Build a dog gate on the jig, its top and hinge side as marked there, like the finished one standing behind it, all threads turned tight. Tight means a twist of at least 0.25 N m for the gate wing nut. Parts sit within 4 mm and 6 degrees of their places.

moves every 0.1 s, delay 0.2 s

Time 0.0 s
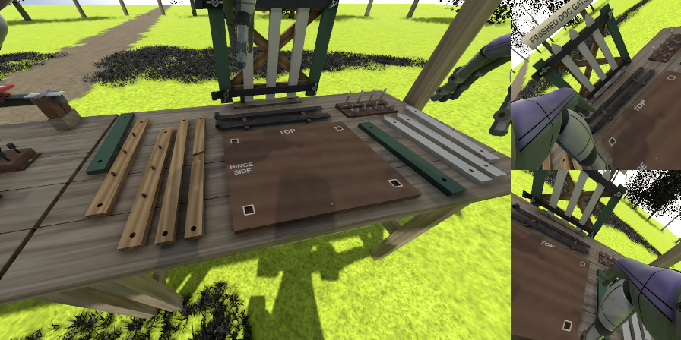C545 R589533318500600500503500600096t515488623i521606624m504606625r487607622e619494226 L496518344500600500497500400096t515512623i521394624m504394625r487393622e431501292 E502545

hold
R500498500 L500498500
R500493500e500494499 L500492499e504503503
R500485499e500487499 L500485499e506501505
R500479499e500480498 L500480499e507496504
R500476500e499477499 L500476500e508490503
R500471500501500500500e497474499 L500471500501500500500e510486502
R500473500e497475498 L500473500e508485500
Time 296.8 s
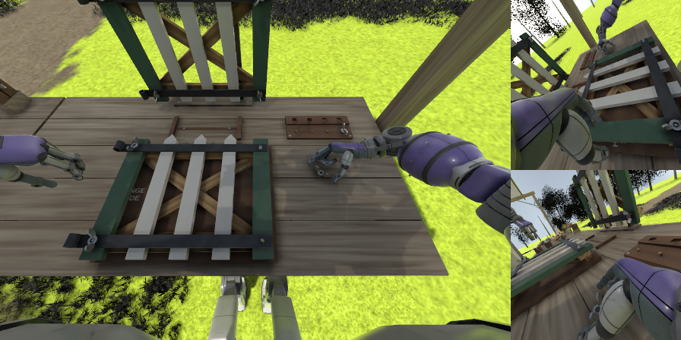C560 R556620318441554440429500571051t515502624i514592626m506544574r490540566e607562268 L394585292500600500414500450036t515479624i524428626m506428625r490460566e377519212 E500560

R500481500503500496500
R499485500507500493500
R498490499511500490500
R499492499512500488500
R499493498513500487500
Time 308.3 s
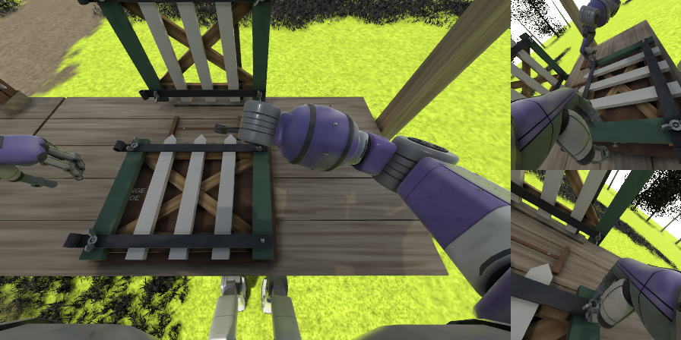C560 R505605333500600502524498597006t516533624i515563625m506545562r490543555e573568291 L394585292500600500414500450036t515479624i524428626m506428625r490460566e377519212 E500560

R499492501t499499500i500501500
R501493500500499500500i500501500
R509498494500493500500t500498500i500503500
R516500489500487500500t500494500i500505500m500500502r500499502e530493491
R516501482500483500500t500488500i500511500m500499507r500499505e534492488
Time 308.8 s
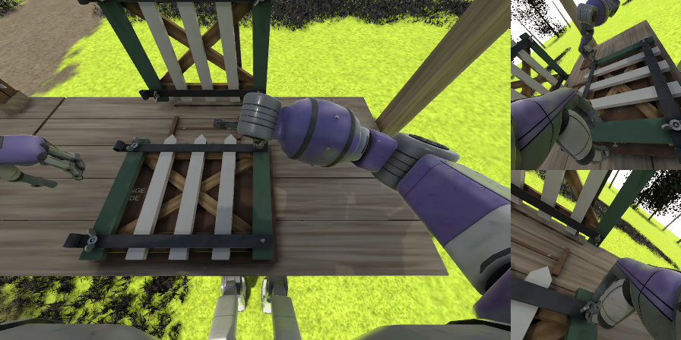C560 R506602333500600500522500598008t515532624i515564625m506545562r490543555e575566291 L394585292500600500414500450036t515479624i524428626m506428625r490460566e377519212 E500560

R513501476500482500500t500487500i500514500m500498508r500499506
R504501474499482500500i500511499m500499507r500499505
R495500477499482500500t500495500i500506499m500500505r500499505
R487500485500482500500i500500499r500498504
R483500492500482500500i500496500m500500502r500499503
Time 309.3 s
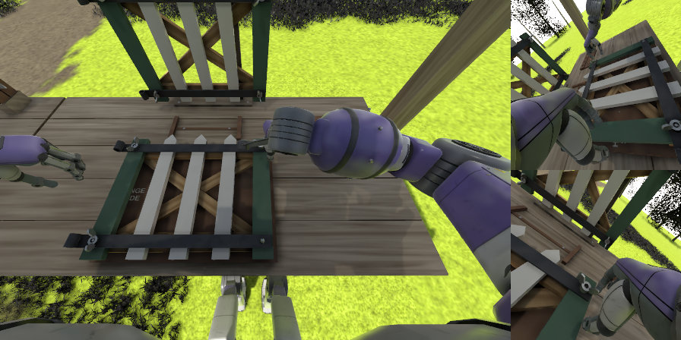C560 R511603323500600501491499600031t515518624i515585625m506543571r490542562e588564285 L394585292500600500414500450036t515479624i524428626m506428625r490460566e377519212 E500560

R481500502500482500500i501495501
R482500510500482500500i502494501
R487501517499482500500i503495501
R496500524499482500500i501498500e506485506
R506500527500482501500e512483502
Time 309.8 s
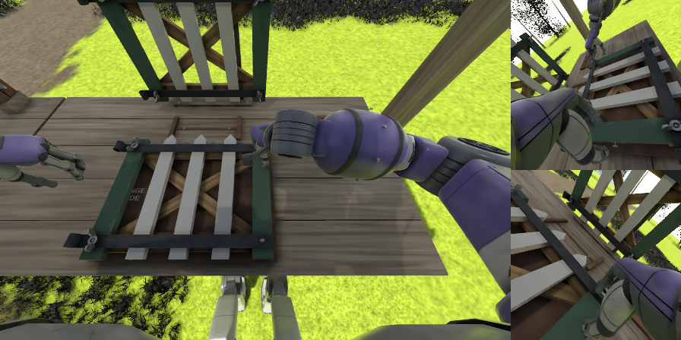C560 R503603322501600501460500592030t515516624i515578625m506543574r490540566e588562287 L394585292500600500414500450036t515479624i524428626m506428625r490460566e377519212 E500560

R514500525500482501500i500502500
R521500519500483500500i500503501
R526500513500483500500i499504501
R527500505501483500500
R526500498501483500500
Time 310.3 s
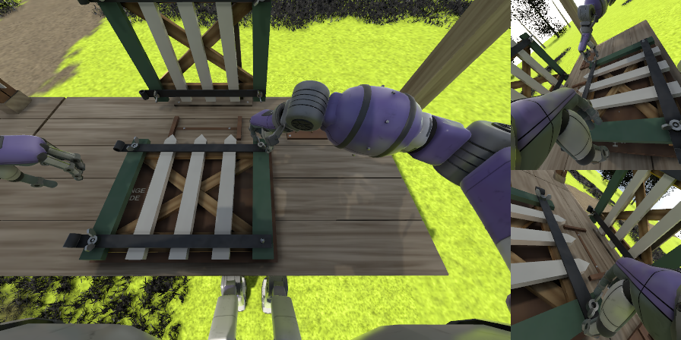C560 R508603333500600500433500574029t515516624i516577626m506543574r490540566e595553286 L394585292500600500414500450036t515479624i524428626m506428625r490460566e377519212 E500560

R521500490500483500500
R515500485500483500500i499497499
R505501482500482500500i499496499
R496501483499482500500i500494499
R487501487499482500500i501494500
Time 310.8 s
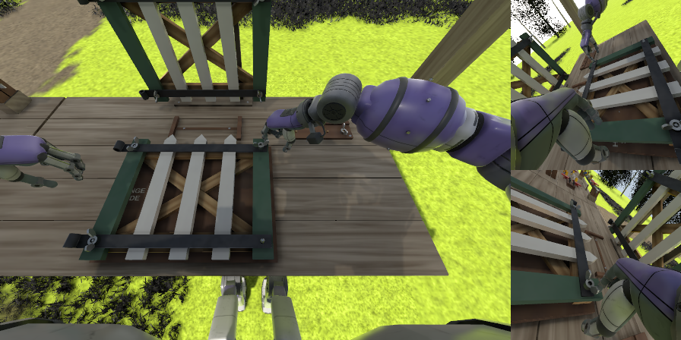C560 R518603328500600501411499546032t515516624i513582625m506543574r490540566e604549280 L394585292500600500414500450036t515479624i524428626m506428625r490460566e377519212 E500560

R481501493499482500500i502495500
R478501502500482499500e480499519
R479500511500482499500i502501500
R484500520500483500500i501504501
R490500524500485500500i500505501
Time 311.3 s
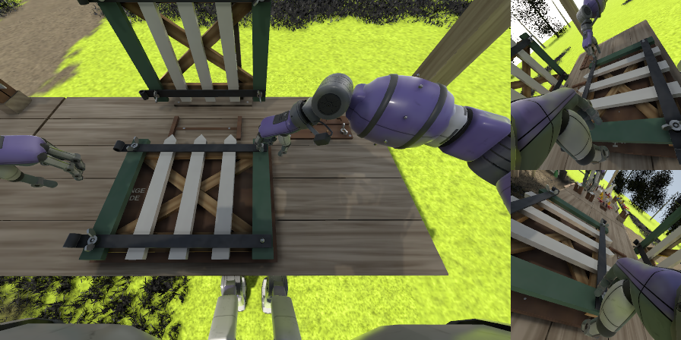C560 R510603326500600501402500518027t515516624i515573625m506543574r490540566e596549287 L394585292500600500414500450036t515479624i524428626m506428625r490460566e377519212 E500560

R498500525500490500500i499505500
R505500523i499505500
R514500518501500500500
R520500512
R523500504i499499500
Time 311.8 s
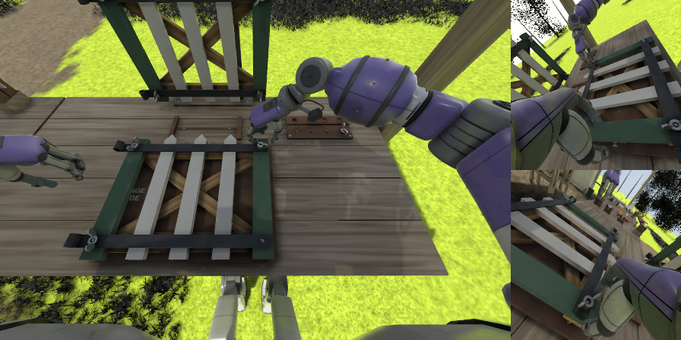C560 R508603337500600500400500499030t515516624i516580625m506543574r490540566e588550293 L394585292500600500414500450036t515479624i524428626m506428625r490460566e377519212 E500560

R522501496
R518501487i499496500
R513501481i500494500e518496488
R505500478i500493500
R496500477i501493500
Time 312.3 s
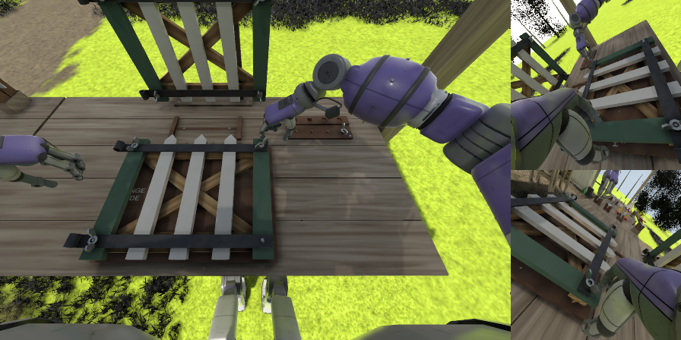C560 R518603336500600501400500500032t515516624i514584625m506543574r490540566e596549287 L394585292500600500414500450036t515479624i524428626m506428625r490460566e377519212 E500560

R487501480i502495499
R481501485
R477501494i501500500
R477501502i501503501
R480501511i500505501
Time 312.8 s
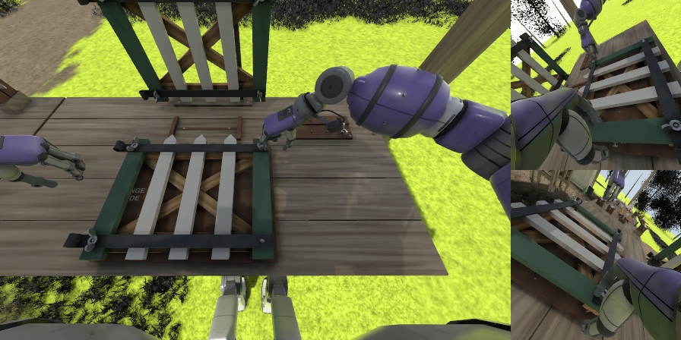C560 R514603327500600501400500501027t515516624i515573624m506543574r490540566e596550287 L394585292500600500414500450036t515479624i524428626m506428625r490460566e377519212 E500560

R485500518i500506501
R494500522i499506500
R502499523i499505500
R511499520i499504500
R518500515i499502500e504496500
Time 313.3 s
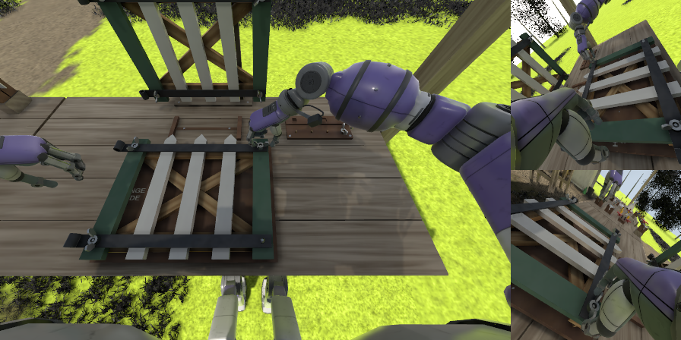C560 R507604335500600500400500500029t515516624i516578625m506543574r490540566e588551292 L394585292500600500414500450036t515479624i524428626m506428625r490460566e377519212 E500560

R522501507i499500500e510496495
R523501499e515497491
R520500490i499496500
R515501483i500495500
R507501479i500494500
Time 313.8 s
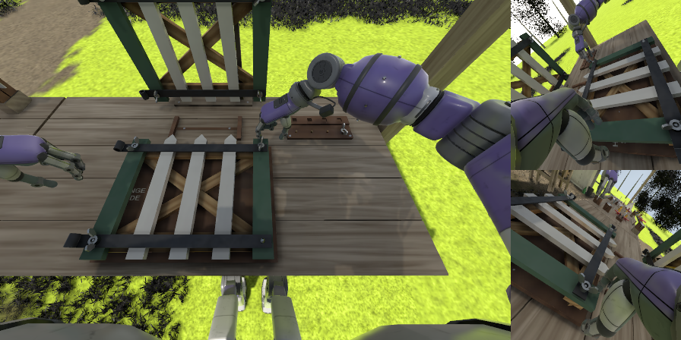C560 R516603339500600501400500500032t515516624i515584625m506543574r490540566e593549289 L394585292500600500414500450036t515479624i524428626m506428625r490460566e377519212 E500560

R500501478i501493500
R491501479i502493500
R484501482
R478501490i502499500
R476501498
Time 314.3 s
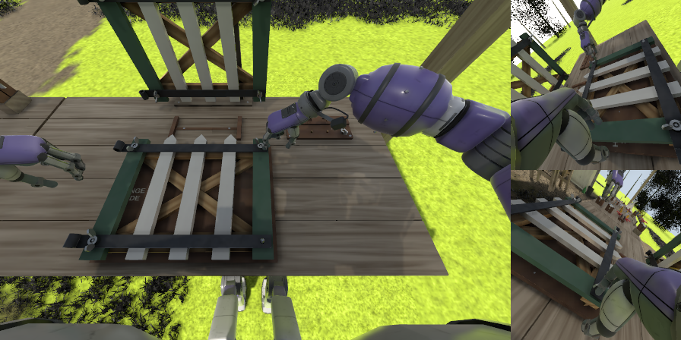C560 R517604329500600501400500501028t515516624i514575625m506543574r490540566e598550286 L394585292500600500414500450036t515479624i524428626m506428625r490460566e377519212 E500560

R478500508i501504500
R483500515i500507501
R492500520i499509501
R500500521i498510501e490497508
R502500516i498509500
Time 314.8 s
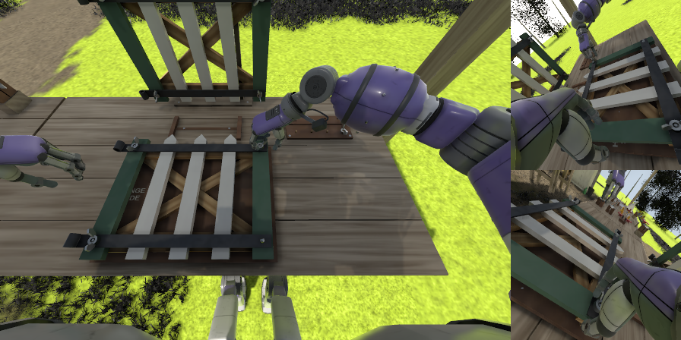C560 R507604331500600500400500500027t515516624i517573625m506543574r490540566e590551291 L394585292500600500414500450036t515479624i524428626m506428625r490460566e377519212 E500560

Ri498507500
Ri498503499
R501499503
Ri497501500
Ri497500500
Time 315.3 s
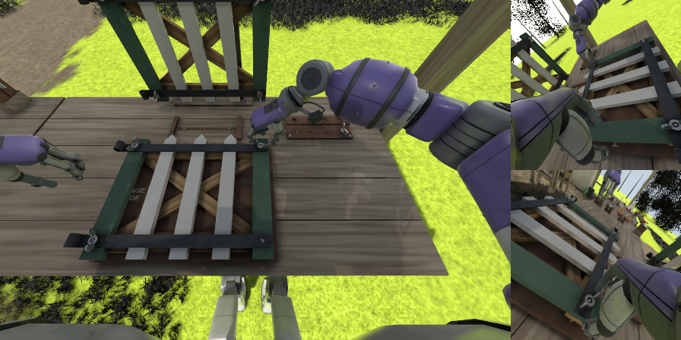C560 R508604335500600500400500499031t515516624i516582625m506543574r490540566e589550292 L394585292500600500414500450036t515479624i524428626m506428625r490460566e377519212 E500560

Ri497499500
Ri498498500
Ri499498500
Ri499497500
R500500502500500500500t500504500i500500499
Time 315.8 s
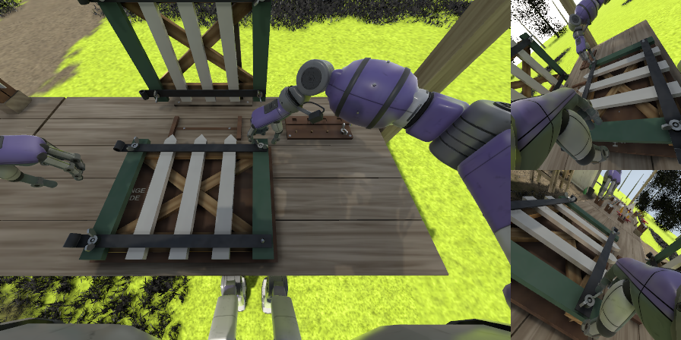C560 R508604335500600500400500499031t515516624i514581626m506543574r490540566e589550292 L394585292500600500414500450036t515479624i524428626m506428625r490460566e377519212 E500560

R499500500500497500500t500510500
R497501499500495500500t500506499i501493499r500500499
R495501497500493500500t501513497i502483498m500500497r500500497
R495501496500493500500t502524493i503471494
R496501496500494500500t502527491i503472492m500500497r500500497
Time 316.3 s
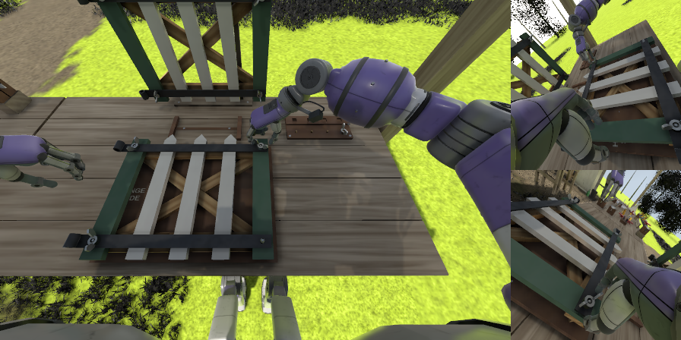C560 R507604335500600500400500494021t515524624i515576625m506543574r490540565e587551293 L394585292500600500414500450036t515479624i524428626m506428625r490460566e377519212 E500560

R498501498t499492503i499509503m500500503r500500503
R500501500t500489505i499506503m500500503r500500502
Rt499482505i498513504r500500503
Rt500484503
Rt500488502
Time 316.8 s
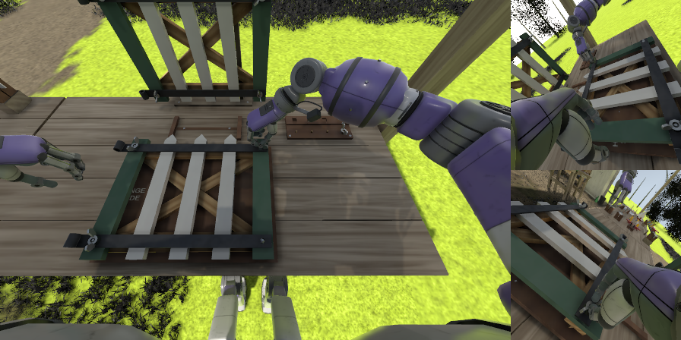C560 R505604333500600500401500487002t515537622i516564624m507543574r490540565e586551293 L394585292500600500414500450036t515479624i524428626m506428625r490460566e377519212 E500560

Rt500497501
Rt500502500
R500500500500506500500
R500500500500519500500
R500500500500529500500t500501500
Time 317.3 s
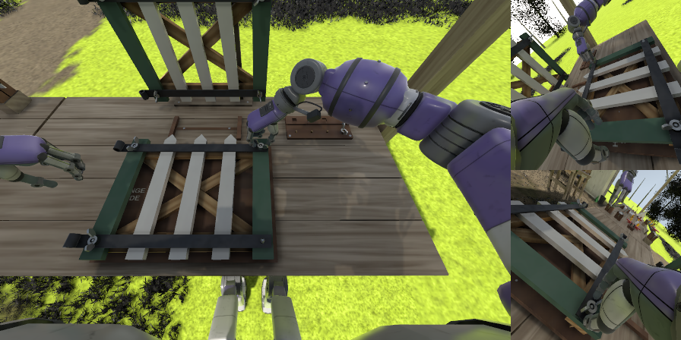C560 R505605333500600500401500488016t515524625i515568625m507543574r490540566e586551293 L394585292500600500414500450036t515479624i524428626m506428625r490460566e377519212 E500560

R500499499500533500500
R500499499500534501500
R500500500500535501500i500499500
R500500500500535500500t502501500e503504496
R500500500500535500500t503501500
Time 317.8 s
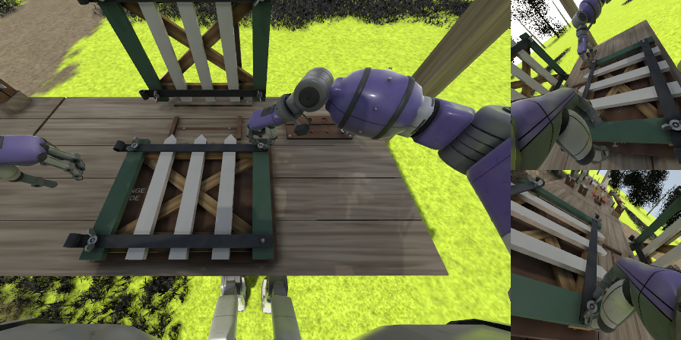C560 R505605333500600500409500541016t513525625i515569625m507543574r490540566e593551289 L394585292500600500414500450036t515479624i524428626m506428625r490460566e377519212 E500560

R500500501500533500500
R500500501500527501500t504501500i499498500
R500500500500522500500t505502500
R500500500500519500500
R500500500500517500500t506502500
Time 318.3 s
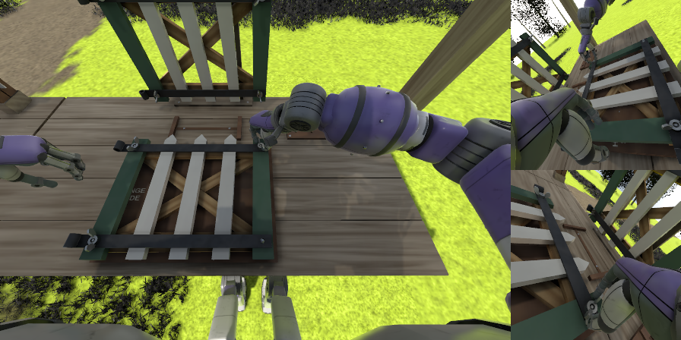C560 R505605333499600500444500583016t512525624i516568626m507543574r490540566e590557288 L394585292500600500414500450036t515479624i524428626m506428625r490460566e377519212 E500560

R500500500500517500500
R500500500500517500500t507503499i498498499e489505504
R500500500500517500500
R500500500500517500500t508503499
R500500500500518500500
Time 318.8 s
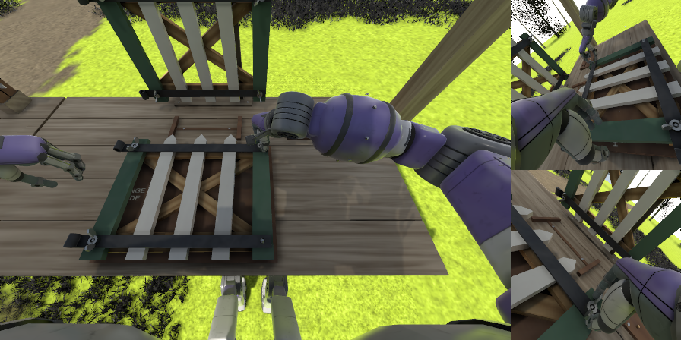C560 R505605333499600500471500596016t512525624i515568626m507543574r490540566e586560289 L394585292500600500414500450036t515479624i524428626m506428625r490460566e377519212 E500560

R500500500500517499500t509504500
R501500500500517499500t511504500
R501500500500516500500t513505500e488503505
R500500500500496500500t516505500
Rt519506500i497498499
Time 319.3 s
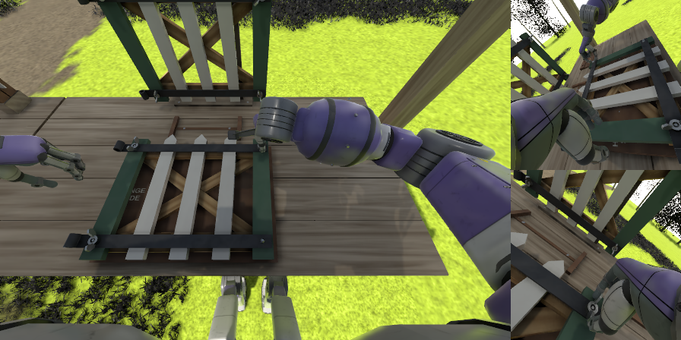C560 R505605333499600501499499600016t507524624i516568625m507543574r490540566e579563291 L394585292500600500414500450036t515479624i524428626m506428625r490460566e377519212 E500560

Rt520506500
R500500500t519507500
Rt520507499i497497500
R500500500500500500500t521506499i497499500
R500500500500495500500
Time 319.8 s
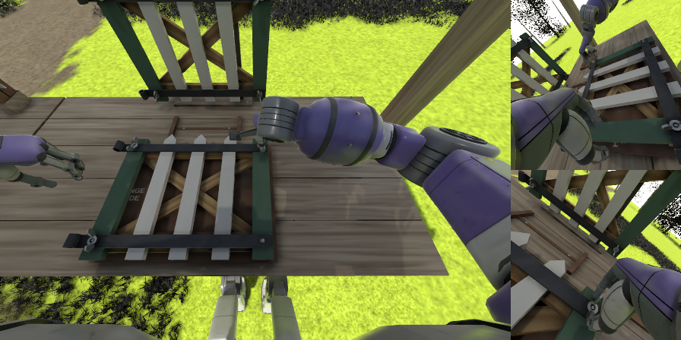C560 R505604333499600500491500600016t510524625i516568625m507543574r490540566e581562290 L394584292500600500414500450036t515479624i524428626m506428625r490460566e377519212 E500560

R500500500500488500500t522506498i497499499
R499500500500481500500
R502493501500479500500t520506497i497499499
R508475503500484500500
R520465508501490500500t513505498i498499500
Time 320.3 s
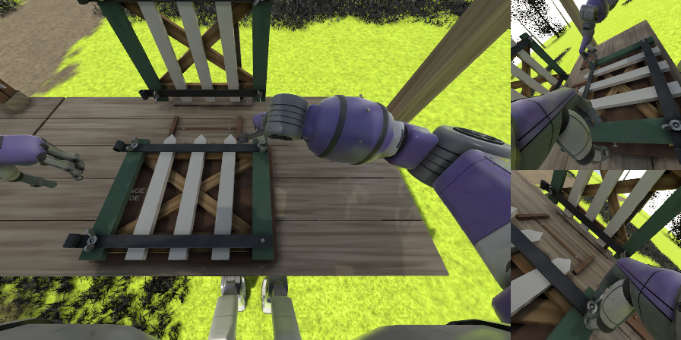C560 R505604333500600500469500595016t518525624i515568625m507543574r490540566e587559289 L394584292500600500414500450036t515479624i524428626m506428625r490460566e377519212 E500560

R542475516501494500500t510506498
R557495519500493500500t492497502i500499500
R562502521499493500500t487495502i501500500e537482472
R561503521499492500500t487495502e531482474
R561502522500492500500t490498500e525485477
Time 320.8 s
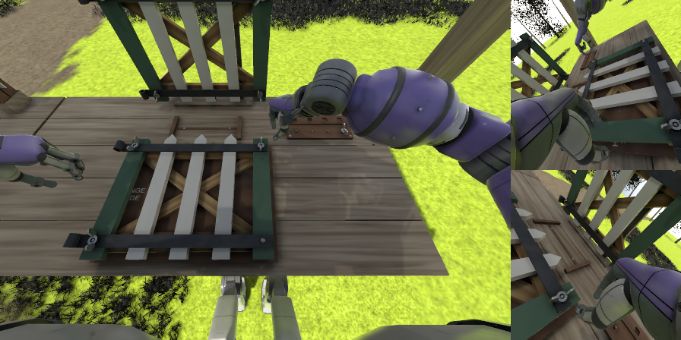C560 R524595340500600500451500587013t528528624i514569625m507543574r490540566e604549280 L394585292500600500414500450036t515479624i524428626m506428625r490460566e377518212 E500560

R563504521500492500500e520489480
R562502521501492500500e514491484
R561502522501492499500e509493489
R561502522500492499500
R559505521500492499500
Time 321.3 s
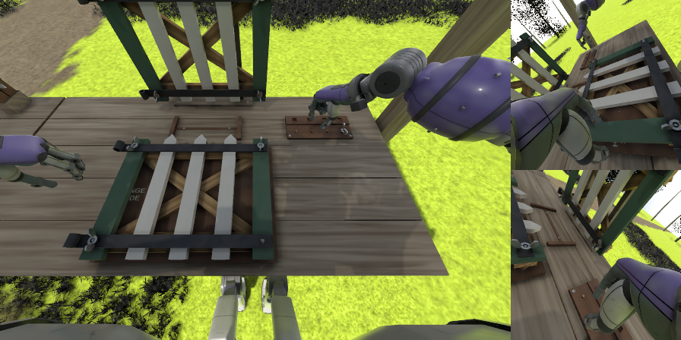C560 R556597351499600500439500579016t515524624i515569626m507543574r490540566e613543271 L394585292500600500414500450036t515479624i524428626m506428625r490460566e377519212 E500560

R556511519500493500500
R545520515500494500500
R528529509500496499500
R512532504
R504529501
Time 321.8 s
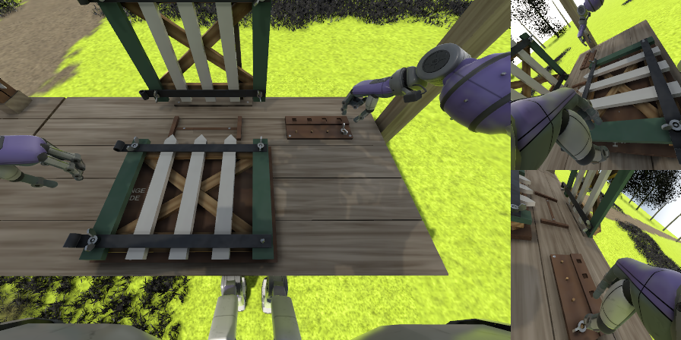C560 R584603361499600500430500571017t515524624i515569626m507543574r490540566e610546274 L394585292500600500414500450036t515479624i524428626m506428625r490460566e377519212 E500560

R501518500
R499508500
R500502500
hold
hold
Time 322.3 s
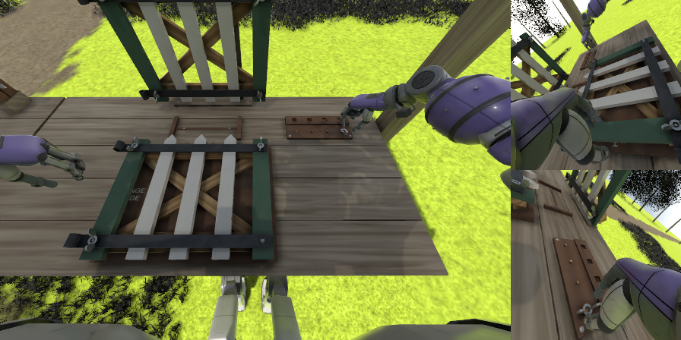C560 R585613362500600500429500571017t515524624i515569626m507543574r490540566e608550275 L394585292500600500414500450036t515479624i524428626m506428625r490460566e377519212 E500560

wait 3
R499509503500498500500
R498518505501497500500
R497521504
R499516502
R500509500500500500500
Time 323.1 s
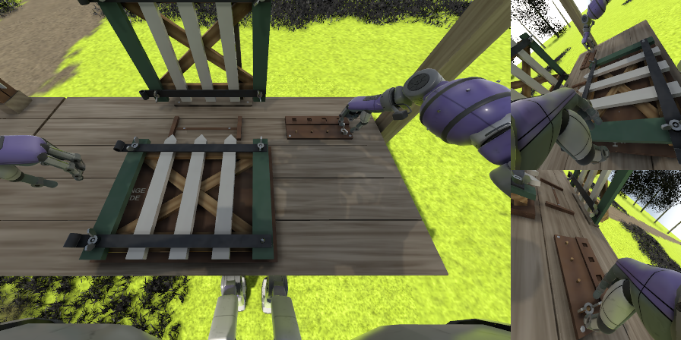C560 R585618363500600500428500569017t515524624i515569626m507543574r490540566e605553277 L394585292500600500414500450036t515479624i524428626m506428625r490460566e377519212 E500560

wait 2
R500501500
Rt500503500i500497500
Rt500505500i500495500
Ri500494500
Rt500504500i500494500
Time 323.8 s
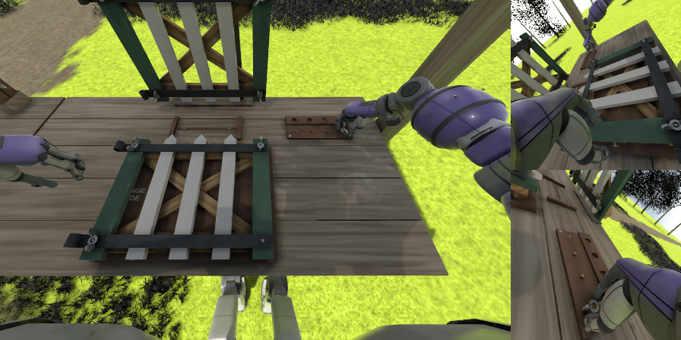C560 R585621363500600501428499569015t515526624i515568626m507543574r490540566e604554277 L394585292500600500414500450036t515479624i524428626m506428625r490460566e377519212 E500560

Rt500504500i500493499
Ri501493499
Rt500500499i500497499
Rt500505498i501493498r500500499
Rt501510497i502489497m500500497r500500497
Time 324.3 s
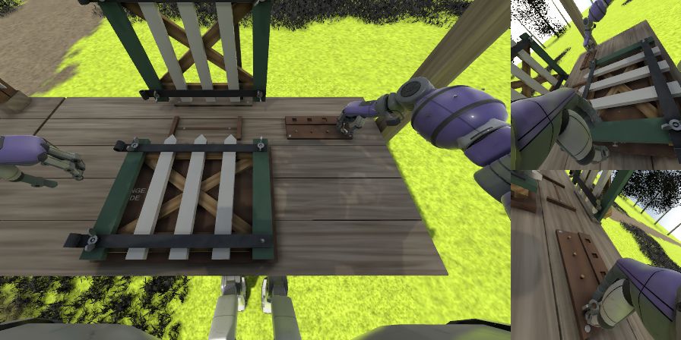C560 R585621363500600501428499569008t515530625i515562626m507543574r490540566e604554277 L394585292500600500414500450036t515479624i524428626m506428625r490460566e377519212 E500560

Rt501512497i502488496
Rm500500497r500500497
Rm500500497r500500497
Rm500500497r500500497
Rm500500497r500500497
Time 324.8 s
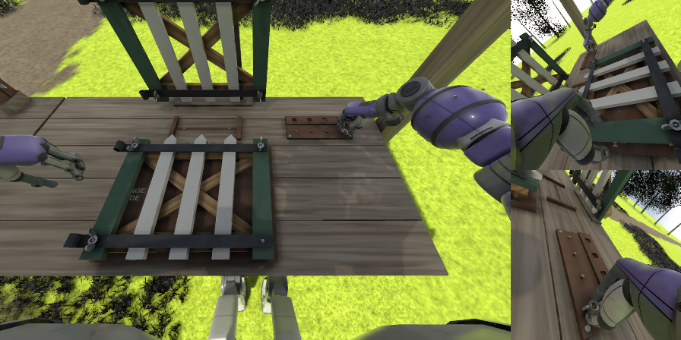C560 R585621363500600501428500569006t515531624i516561625m507543570r490540563e604554277 L394585292500600500414500450036t515479624i524428626m506428625r490460566e377519212 E500560

hold
R500498500m500500497r500501497
R500489500e505492500
R500477501m500500497r500501498e508486498
R500464500
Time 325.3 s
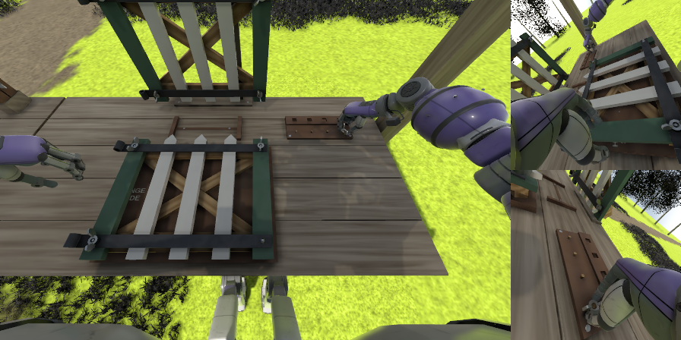C560 R585621363500600500428500569006t515531624i516561625m507543566r490541558e605553277 L394585292500600500414500450036t515479624i524428626m506428625r490460566e377519212 E500560

R500455500m500501498r500501499
R500456500
R500462500
R500471500
R500480500
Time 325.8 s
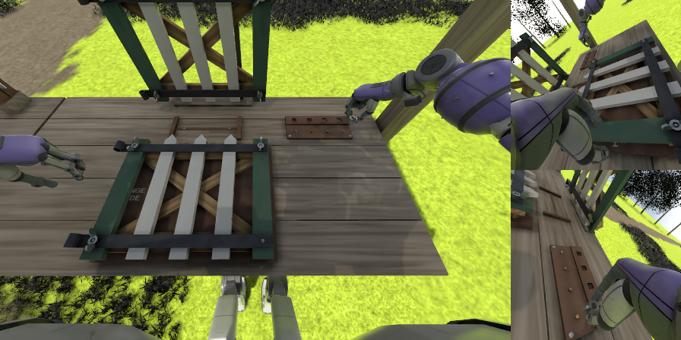C560 R585601363500600501428500569007t515531624i516561625m507544563r490542556e610545275 L394585292500600500414500450036t515479624i524428626m506428625r490460566e377519212 E500560

R499489500
hold
hold
hold
B497500500
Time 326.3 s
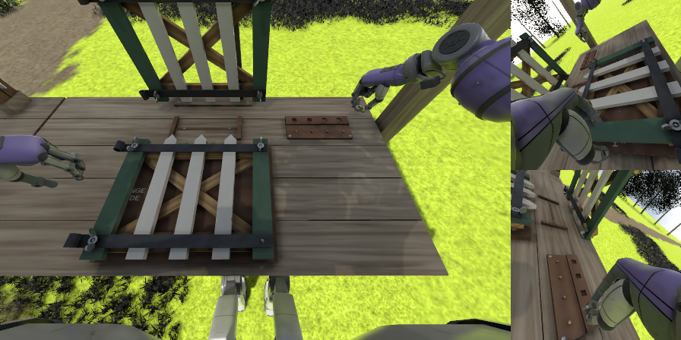C560 R585594363500600500428500569007t515531624i516561625m507544563r490542556e610543275 L394585292500600500414500450036t515479624i524428626m506428625r490460566e377519212 E500560

B487499500
B473498500
R501498497 B459496500
Rt502512497i501490497m500501500r500501500 B448495500
B440495500
B437495500
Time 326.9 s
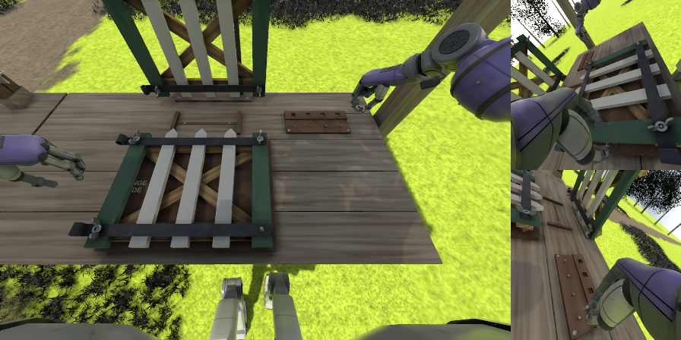C560 R585594363500600500428500569007t515531624i516561625m507545563r490542556e611543272 L394585292500600500414500450036t515479624i524428626m506428625r490460566e377519209 E500560

B437495500
B442495500
B450496500
B460497500
B474498500
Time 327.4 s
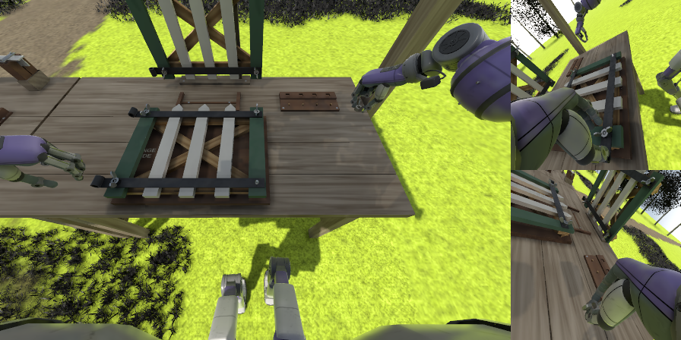C560 R585594363500600501428500569007t516531624i515561625m507545563r490543556e610543276 L394585292500600500414500450036t515479624i524428626m506428625r490460566e377519213 E500560

B487499500
hold
hold
hold
hold
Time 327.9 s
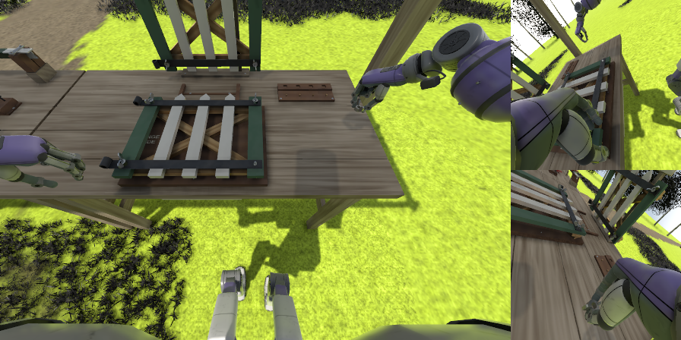C560 R585594363500600501428500569007t516531624i515561625m507545563r490543556e610543276 L394585292500600500414500450036t515479624i524428626m506428625r490460566e377519212 E500560

hold
hold
hold
R489500494500496500500
R476500487500492500500
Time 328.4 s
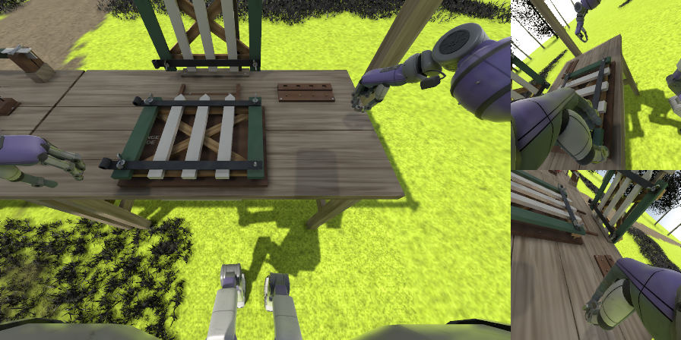C560 R585594363500600500428500569007t516531624i515561625m507545563r490543556e610543275 L394585292500600500414500450036t515479624i524428626m506428625r490460566e377519212 E500560

R463500480500487500500
R454501474500483500500
R447501471500481500500
R443501469499480500500e497502503
R441500469499479500500e494502507
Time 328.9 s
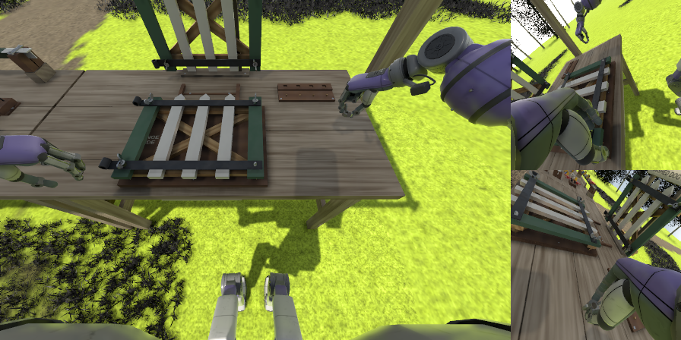C560 R568594354500600501415500552007t516531624i515561625m507545563r490543556e611544273 L394585292500600500414500450036t515479624i524428626m506428625r490460566e377519212 E500560

R442499469499479501500e491504510
R442501468499479501500e488507513
R442501468500479501500e484507516
R443501469500480500500t500511497i502489497
R442499469500480500500
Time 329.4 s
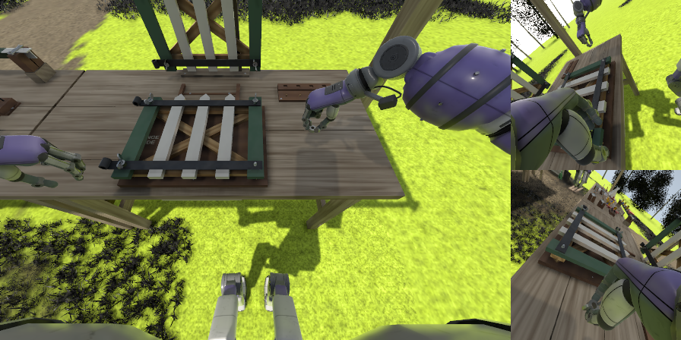C560 R538594337500600500401500517007t516531624i515561625m507545563r490543556e606547279 L394585292500600500414500450036t515479624i524428626m506428625r490460566e377519212 E500560

R444501470499480500500
R447501472499481501500
R454504475500483501500
R464508480500487500500e476506515
R479514488500493500500e485505508
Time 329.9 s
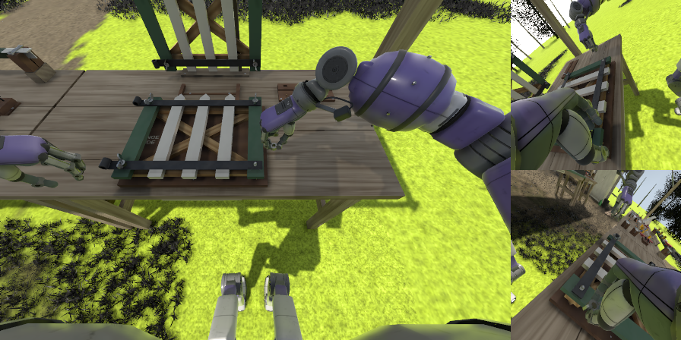C560 R509595321500600500402500481007t515531624i516562626m507545563r490543556e592552289 L394585292500600500414500450036t515479624i524428626m506428625r490460566e377519212 E500560

R490515495500497500500
R498510499
hold
hold
hold
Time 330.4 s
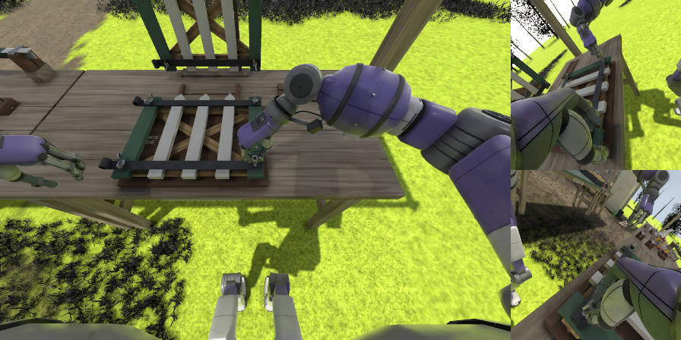C560 R501600317500600500404500472007t515531624i516562626m507545563r490543556e587554291 L394585292500600500414500450036t515479624i524428626m506428625r490460566e377519212 E500560

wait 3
R501504500500500502500
R501507500500500503500
R501509501500500503500
R501508501501500503500t502510497
R501507501
